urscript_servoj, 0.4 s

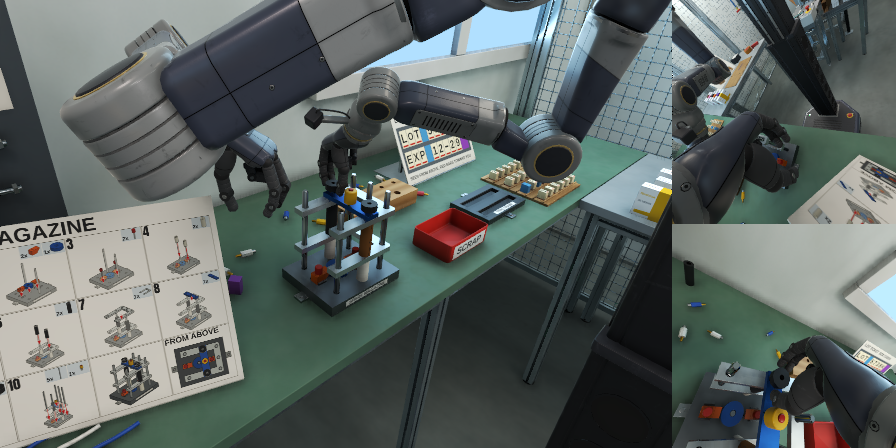R joints -15 17 -28 85 -24 -83 63, 470 -14 201, -1 2 -100, 94 -33 -2, 36, tips 15 22 124, 24 73 126, 6 73 125, -10 40 65, -21 39 60. L joints 54 62 -87 77 96 -102 -112, 397 235 270, 0 0 -100, 75 66 0, 39, tips 15 -20 124, 24 -74 125, 6 -74 125, -10 -40 66, -22 -39 60. Torso joints 808. Base. Camera -118 569 608, 60 -61 -52, -69 -72 5
servoj([-0.2677, 0.2964, -0.4951, 1.4913, -0.4124, -1.4439, 1.0930]) # right
rq_move(159) # right
set_thumb([0.015, 0.022, 0.124]) # right
set_index([0.024, 0.073, 0.126]) # right
set_middle([0.006, 0.073, 0.125]) # right
set_ring([-0.010, 0.040, 0.065]) # right
set_little([-0.021, 0.039, 0.060]) # right
servoj([0.9340, 1.0776, -1.5113, 1.3465, 1.6676, -1.7790, -1.9559]) # left
rq_move(150) # left
set_thumb([0.015, -0.020, 0.124]) # left
set_index([0.024, -0.074, 0.125]) # left
set_middle([0.006, -0.074, 0.125]) # left
set_ring([-0.010, -0.040, 0.066]) # left
set_little([-0.022, -0.039, 0.060]) # left
set_torso([0.808])
set_base([0.000, 0.000, 0.0000])

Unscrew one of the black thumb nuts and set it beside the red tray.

servoj([-0.4865, 0.5259, -0.3866, 1.1877, -0.4329, -1.8187, 1.7326]) # right
rq_move(186) # right
set_thumb([0.015, 0.027, 0.123]) # right
set_index([0.024, 0.067, 0.125]) # right
set_middle([0.006, 0.068, 0.124]) # right
servoj([0.9349, 1.0772, -1.5116, 1.3498, 1.6675, -1.7785, -1.9535]) # left
set_index([0.023, -0.074, 0.125]) # left
set_little([-0.021, -0.039, 0.060]) # left
set_base([0.000, 0.000, 0.0002])
